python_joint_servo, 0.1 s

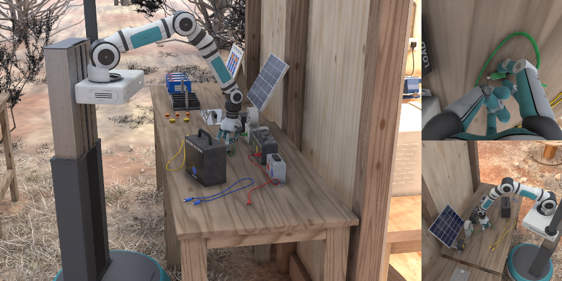R joints -26 65 86 -3 35 -127, 555 231 17, -7 -7 -99, -91 41 4, 43, tips 0 32 91, 29 -10 146, 17 25 146, -16 22 108, 18 6 106. Torso joints 872. Base. Camera 848 -2126 897, -15 93 -33, 99 16 -1
arm.servo_j([-0.450, 1.135, 1.496, -0.056, 0.605, -2.218])
arm.gripper.move(0.043)
arm.move_thumb(0.000, 0.032, 0.091)
arm.move_index(0.029, -0.010, 0.146)
arm.move_middle(0.017, 0.025, 0.146)
arm.move_ring(-0.016, 0.022, 0.108)
arm.move_little(0.018, 0.006, 0.106)
torso.move(0.872)
base.move(0.000, 0.000, 0.000)

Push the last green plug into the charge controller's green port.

arm.gripper.move(0.044)
arm.move_thumb(0.000, 0.028, 0.101)
arm.move_index(0.033, -0.011, 0.147)
arm.move_middle(0.020, 0.028, 0.146)
arm.move_little(0.023, 0.008, 0.091)
